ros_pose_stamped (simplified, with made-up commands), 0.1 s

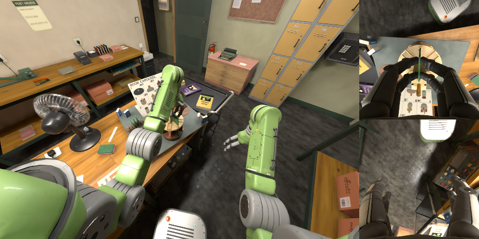R 469 -248 215, 0 0 -100, 0 100 0, 126, tips 18 -74 147, 18 74 147, -18 74 147, -18 -74 147. L 595 124 282, 3 -1 -100, -75 66 -3, 0, tips 19 8 146, 18 -7 146, -18 -7 146, -18 8 146. Base. Head 10 48. Camera 112 13 792, 66 12 -75, 17 -98 0
right_pose: {position: {x: 0.4689, y: -0.2478, z: 0.2147}, orientation: {x: 0.000, y: -1.000, z: 0.000, w: 0.001}}
right_gripper: {position: 0.1261}
right_thumb: {thumb_x: 0.0184, thumb_y: -0.0738, thumb_z: 0.1467}
right_index: {index_x: 0.0184, index_y: 0.0737, index_z: 0.1467}
right_middle: {middle_x: -0.0184, middle_y: 0.0737, middle_z: 0.1467}
right_ring: {ring_x: -0.0184, ring_y: -0.0737, ring_z: 0.1467}
left_pose: {position: {x: 0.5948, y: 0.1244, z: 0.2815}, orientation: {x: -0.414, y: 0.910, z: -0.011, w: 0.013}}
left_gripper: {position: 0.0000}
left_thumb: {thumb_x: 0.0188, thumb_y: 0.0077, thumb_z: 0.1458}
left_index: {index_x: 0.0184, index_y: -0.0068, index_z: 0.1459}
left_middle: {middle_x: -0.0184, middle_y: -0.0071, middle_z: 0.1458}
left_ring: {ring_x: -0.0184, ring_y: 0.0076, ring_z: 0.1459}
base: {forward: 0.0000, left: 0.0000, turn_left: 0.000}
head: {pan: 0.174, tilt: 0.839}

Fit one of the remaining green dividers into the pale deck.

right_pose: {position: {x: 0.4687, y: -0.2475, z: 0.2149}, orientation: {x: 0.000, y: -1.000, z: 0.000, w: 0.001}}
left_pose: {position: {x: 0.5946, y: 0.1248, z: 0.2772}, orientation: {x: -0.414, y: 0.910, z: -0.012, w: 0.013}}
left_thumb: {thumb_x: 0.0188, thumb_y: -0.0017, thumb_z: 0.1415}
left_index: {index_x: 0.0184, index_y: 0.0085, index_z: 0.1383}
left_middle: {middle_x: -0.0184, middle_y: 0.0070, middle_z: 0.1388}
left_ring: {ring_x: -0.0184, ring_y: -0.0083, ring_z: 0.1380}
base: {forward: 0.0000, left: 0.0001, turn_left: 0.000}
